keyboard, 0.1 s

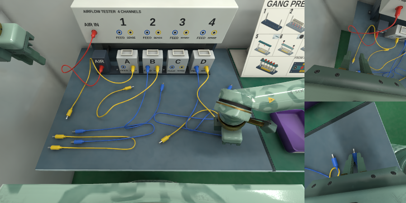R 263 492 156, 33 94 -6, -20 0 -98, 12. L -337 293 315, 0 94 34, 100 0 -1, 26. Base. Head 0 59. Camera 507, 0 86 52, 100 0 0

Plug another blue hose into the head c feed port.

R> d1 r8 w3 q1 x12
